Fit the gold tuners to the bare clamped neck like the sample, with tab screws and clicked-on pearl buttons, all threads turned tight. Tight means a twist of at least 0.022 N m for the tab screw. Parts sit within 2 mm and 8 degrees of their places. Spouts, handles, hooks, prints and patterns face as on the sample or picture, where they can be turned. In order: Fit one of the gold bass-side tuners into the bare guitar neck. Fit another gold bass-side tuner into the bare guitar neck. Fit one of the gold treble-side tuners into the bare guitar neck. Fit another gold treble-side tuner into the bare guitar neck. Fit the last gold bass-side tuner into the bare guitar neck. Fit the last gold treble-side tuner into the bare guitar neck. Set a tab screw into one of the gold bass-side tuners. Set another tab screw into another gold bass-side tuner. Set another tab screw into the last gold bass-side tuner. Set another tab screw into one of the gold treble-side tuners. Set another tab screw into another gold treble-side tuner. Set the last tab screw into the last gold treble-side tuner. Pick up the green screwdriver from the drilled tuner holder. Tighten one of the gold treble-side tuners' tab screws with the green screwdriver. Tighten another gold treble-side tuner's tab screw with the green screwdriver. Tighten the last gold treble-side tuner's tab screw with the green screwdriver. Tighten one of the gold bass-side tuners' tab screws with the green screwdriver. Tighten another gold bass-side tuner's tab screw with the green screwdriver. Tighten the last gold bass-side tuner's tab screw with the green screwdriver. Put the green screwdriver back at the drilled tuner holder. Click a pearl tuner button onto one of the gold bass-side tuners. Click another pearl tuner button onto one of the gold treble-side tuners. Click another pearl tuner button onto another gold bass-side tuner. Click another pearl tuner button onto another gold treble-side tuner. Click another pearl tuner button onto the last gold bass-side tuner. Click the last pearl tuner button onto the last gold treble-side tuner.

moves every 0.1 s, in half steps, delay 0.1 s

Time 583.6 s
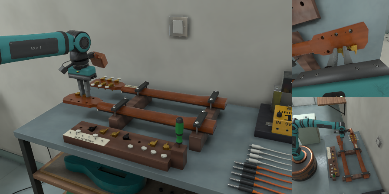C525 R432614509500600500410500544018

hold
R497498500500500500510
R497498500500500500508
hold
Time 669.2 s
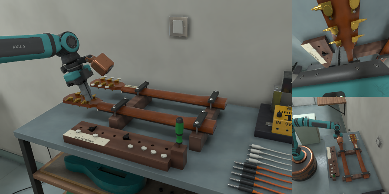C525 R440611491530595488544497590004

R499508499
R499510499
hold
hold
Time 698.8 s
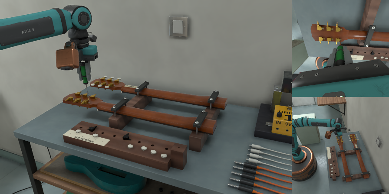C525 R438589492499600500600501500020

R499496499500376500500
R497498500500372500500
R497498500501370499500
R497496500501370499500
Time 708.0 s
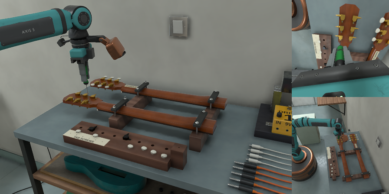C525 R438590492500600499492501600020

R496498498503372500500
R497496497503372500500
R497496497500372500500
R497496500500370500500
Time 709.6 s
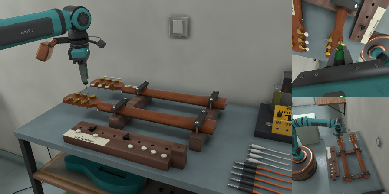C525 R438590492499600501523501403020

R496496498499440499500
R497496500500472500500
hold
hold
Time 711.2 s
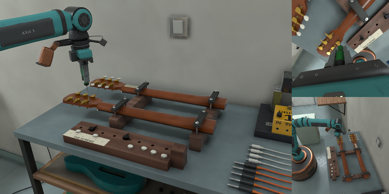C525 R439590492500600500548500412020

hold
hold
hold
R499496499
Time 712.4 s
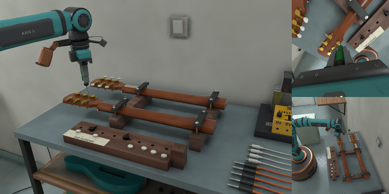C525 R438591492500600500532500405020

R497500500500616500500
R497500500503626500500
R497500500501630499500
R497500500501630499500
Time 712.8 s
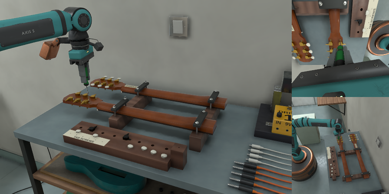C525 R438591492500600500457500410020

R497500500500630500500
R499500499503630500500
R499500499501630499500
R497500497501630499500
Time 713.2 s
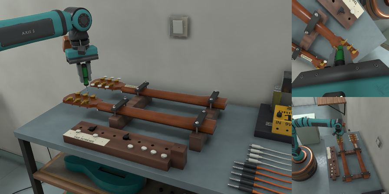C525 R438591492500600500404500471020

R497500497500630497500
R497500497501630499500
R499500499500630500500
R499500499500630500500
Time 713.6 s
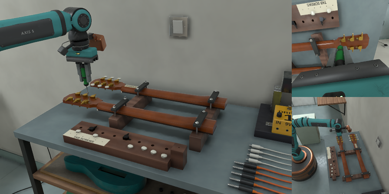C525 R439591492500600501414500552020

R497500500497630500500
R496500498499630499500
R496500498499630499500
R497500497500630500500
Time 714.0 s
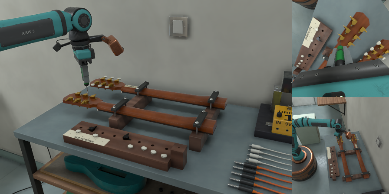C525 R439591492500600500481500598020

R497500497499630501500
R496500498499630501500
R496500498497630500500
R496500498499630501500
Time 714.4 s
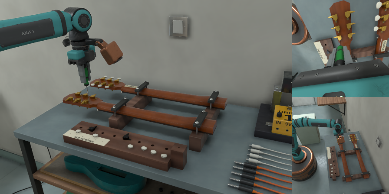C525 R439591492500600500560500580020

R496500498499630501500
R496500498500630503500
R496500498499626501500
R496500498500614503500
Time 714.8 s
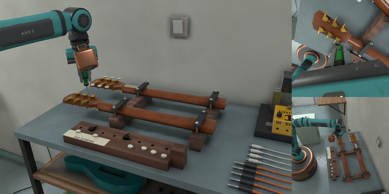C525 R438591492500600500599500511020

R497500500500596503500
R497494500500562503500
R497488500499524501500
R496486498500476500500
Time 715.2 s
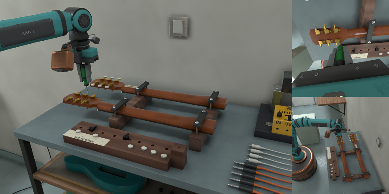C525 R438591492499600500594501467020

R496490498501436499500
R496494498501404499500
R497498500500384500500
R499498499500376500500
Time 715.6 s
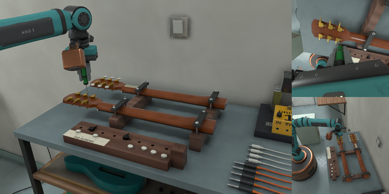C525 R438590492499600500598501519020

R499498499500372500500
R499496499501372499500
R497496500501370499500
R497496500501370499500
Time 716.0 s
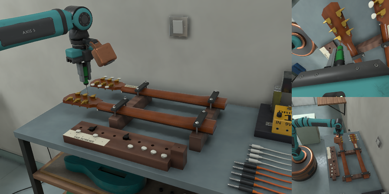C525 R438590492499600499552501585020

R497496500501370499500
R497496500501372499500
R497496500501372499500
R497498500501372499500
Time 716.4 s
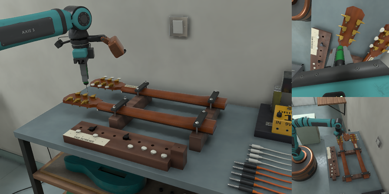C525 R438590492500600499472501596020

R496498498500370500500
R496498498500370500500
R496496498500370500500
R497496500501372501500
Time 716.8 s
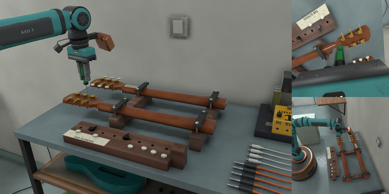C525 R438590492501600500410501544020

R497496500501372501500
R497498500500372500500
R496498498500370500500
R496498498500370500500
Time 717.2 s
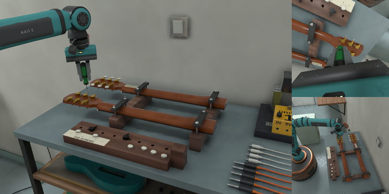C525 R438590492501600501407501463020

R496498498499370501500
R497498500499372501500
R497498500499372501500
R499496499500372500500
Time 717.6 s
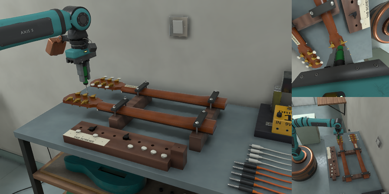C525 R438590493500600501465501406020

R497496497500374500500
R497496497499386499500
R496498498499404499500
R497498500499440499500
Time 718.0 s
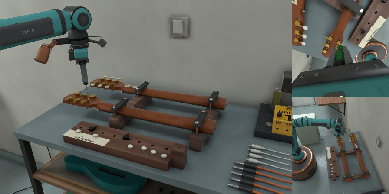C525 R438590492500600500537501407020

R497496500500472500500
hold
hold
hold
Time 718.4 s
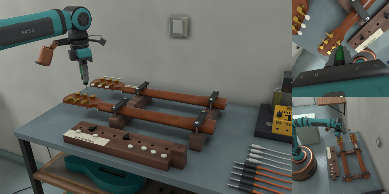C525 R438590492499600500548501412020

R500498497
R502500496
R502504496
R499508496
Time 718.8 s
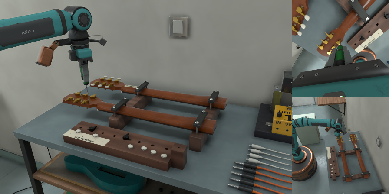C525 R439591492499600500548501412020

hold
hold
R497502500
hold
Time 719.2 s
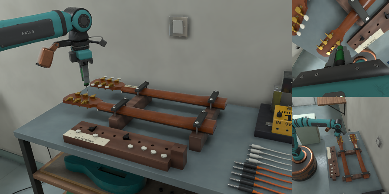C525 R438591492499600500548501412020

hold
R497500500500532500500
R496500501500566500500
R496500501500598500500
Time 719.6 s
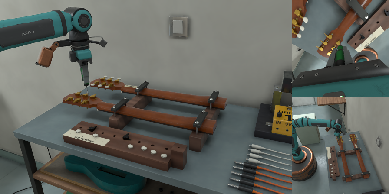C525 R438591492500600500532500405020

R496500501501616499500
R497500500501626499500
R497500500503630500500
R499500499503630500500
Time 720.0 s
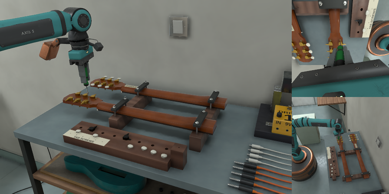C525 R438591492500600500457500410020

R499500499503630500500
R499500499501630499500
R497500500500632500500
R497502500500632500500
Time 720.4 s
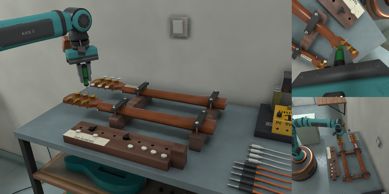C525 R438591492500600500404500471020

R499502499500630500500
R497504497500630497500
R497506497499630499500
R496508498499630499500
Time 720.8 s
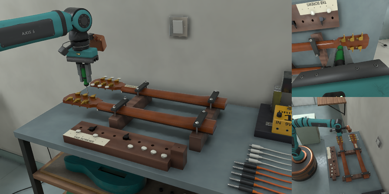C525 R438591492500600501414500551020

R499508499499630501500
R499510499499630501500
R499512499499632501500
R496512498497632500500
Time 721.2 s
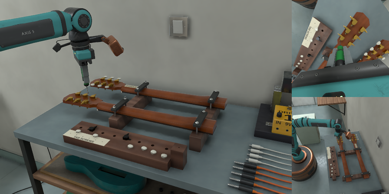C525 R439591492500600501480499598020

R496514498497630500500
R496514498497630503500
R497514500497630503500
R497514500498630504500
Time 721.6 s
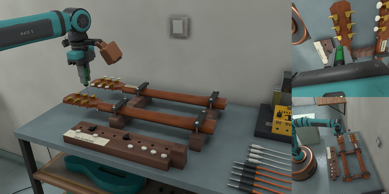C525 R438591492501600501559499581020

R497514500497630503500
R497514500500632503500
R497514500500630503500
R497514500500618503500
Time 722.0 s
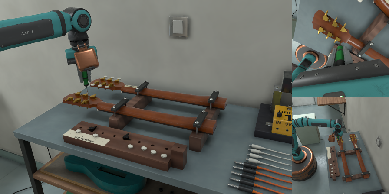C525 R438591492501600500599499512020

R497514500500600503500
R497514500500564503500
hold
hold
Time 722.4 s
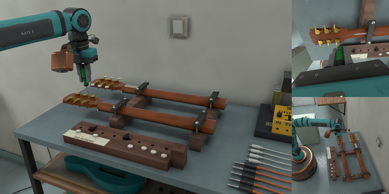C525 R438591492500600500595500467020

hold
R497492500
R497474500499494501500
R494470500500456500500
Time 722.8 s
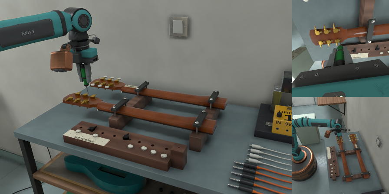C525 R439590492499600499595500468020

R493478498500412500500
R492490500500382500500
R493496501500372500500
R493496501501370499500
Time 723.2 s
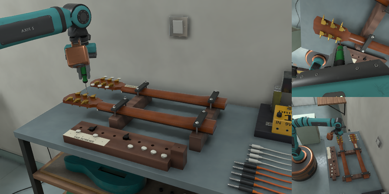C525 R438588492499600499595501532020

R493496501501370499500
R493496501501372499500
R493498501500372500500
R494498500500372500500
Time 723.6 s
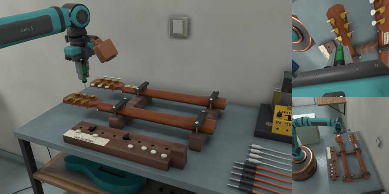C525 R437588493500600499540501592020

R493498501500370500500
R493496501501370499500
R493496501503370500500
R493496501501372501500
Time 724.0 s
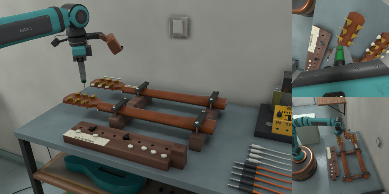C525 R436588493500600499459501591020

R493498501500372500500
R493498501500372500500
R493496501500370500500
R493496501501370501500
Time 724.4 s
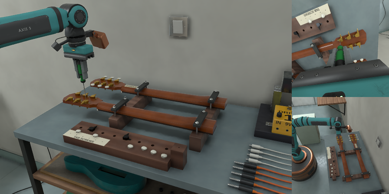C525 R435588493501600499405501532020

R493496501501370501500
R493498501501372501500
R493498501500372500500
R493498501500372500500
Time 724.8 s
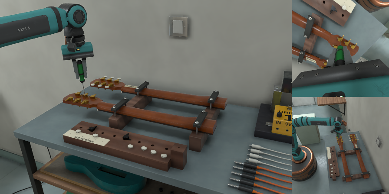C525 R434588494501600501413501451020

R493496501500370500500
R493496501500370500500
R493498501500370500500
R493498501497372500500
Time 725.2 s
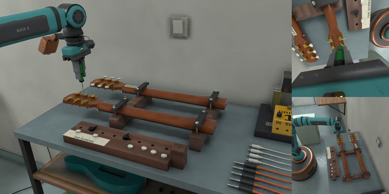C525 R433588494500600501478501402020

R493496501497378500500
R491496503500412500500
R487494504500450500500
R483492505500474500500
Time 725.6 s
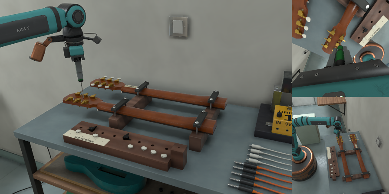C525 R432588495499600501537501407020

R480490508499478499500
R483494508500478500500
R484500506500482500500
R489506502500486500500
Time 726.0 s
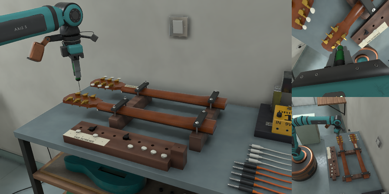C525 R429587496500600500549500413020

R493506501500490500500
R496504498
hold
hold
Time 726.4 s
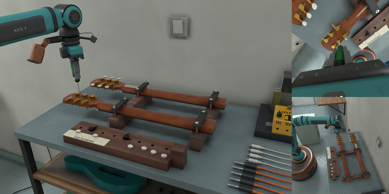C525 R429589497499600500553500415020

hold
R500498497
R503500497
R503504497
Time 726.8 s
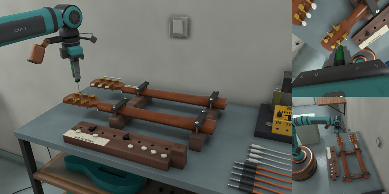C525 R429589496499600500553500415020

R500508497
hold
hold
hold
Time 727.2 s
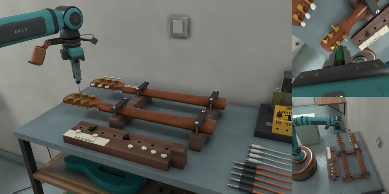C525 R429590496499600500553501415020

R497500500500532500500
R496500501500566500500
R496500501500598500500
R497500500500616500500
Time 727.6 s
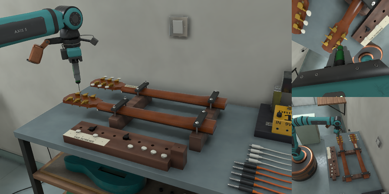C525 R429590496500600500521500402020

R497500500501626499500
R497500500501630499500
R497500500501630499500
R499500499503630500500
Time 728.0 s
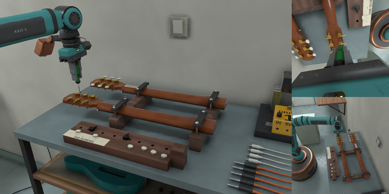C525 R429590497500600500444500417020

R499500499503630500500
R499500499501630499500
R499500499500630500500
R499500499500630500500
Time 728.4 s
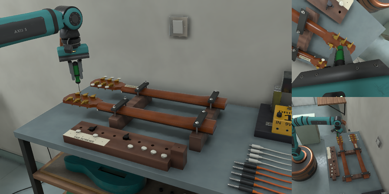C525 R429590497500600500401500486020

R497500497500632500500
R497500497499632499500
R496500498499630499500
R496500498499630499500
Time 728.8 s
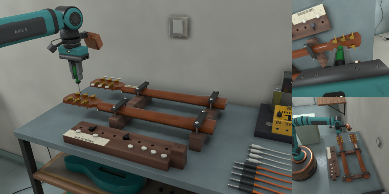C525 R430590497500600500423500564020

R496500498499630499500
R497500497500630500500
R497500497499630501500
R497500497499630501500
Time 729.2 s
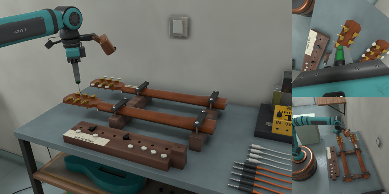C525 R430590496500600500495500600020

R496500498499630501500
R496500498499630501500
R496500498499630501500
R496500498499630501500
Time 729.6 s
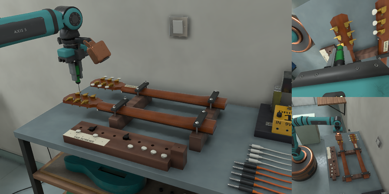C525 R430590496500600500571500571020

R496500498499632501500
R496500498499628501500
R496500498500616503500
R497500500500596503500
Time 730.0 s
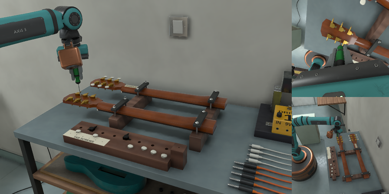C525 R429590496500600500600500498020

R497494500500562503500
R497488500499524501500
R496486498500476500500
R496490498500436500500
